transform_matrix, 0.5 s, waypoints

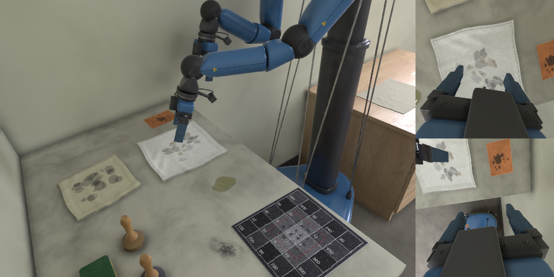R 446 -203 1047, 31 1 -95, 3 -100 0, 94. L 644 -52 954, 32 -15 -94, -43 -90 0, 94. Camera 949 704 1478, -39 -72 -58, -84 54 -10
right matrix: 0.951 0.034 0.307 0.446 0.032 -0.999 0.013 -0.203 0.308 -0.002 -0.952 1.047; gripper: 0.094
left matrix: 0.846 -0.430 0.316 0.644 -0.403 -0.903 -0.150 -0.052 0.350 0.000 -0.937 0.954; gripper: 0.094

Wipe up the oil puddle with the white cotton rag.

right matrix: 0.951 0.034 0.307 0.446 0.032 -0.999 0.013 -0.203 0.308 -0.002 -0.951 1.047
left matrix: 0.851 -0.423 0.310 0.649 -0.397 -0.906 -0.145 -0.051 0.342 0.000 -0.940 0.934
